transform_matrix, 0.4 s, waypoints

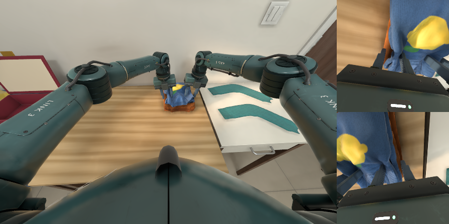R 616 -127 863, -1 15 -99, 4 -99 -15, 42. L 605 6 863, 0 -14 -99, 6 -99 14, 39. Base. Head 0 49. Camera 107 0 1289, 66 0 -75, 0 -100 0
right matrix: 0.999 0.037 -0.011 0.616 0.039 -0.988 0.148 -0.127 -0.006 -0.149 -0.989 0.863; gripper: 0.042
left matrix: 0.998 0.059 0.004 0.605 0.059 -0.988 -0.140 0.006 -0.004 0.140 -0.990 0.863; gripper: 0.039
base: 0.000 0.000 0.000
head: 0.001 0.851

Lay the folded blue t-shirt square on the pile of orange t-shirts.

right matrix: 0.999 0.037 -0.011 0.616 0.038 -0.994 0.104 -0.134 -0.007 -0.104 -0.995 0.862; gripper: 0.056
left matrix: 0.998 0.059 0.004 0.605 0.059 -0.992 -0.108 0.012 -0.002 0.108 -0.994 0.863; gripper: 0.052
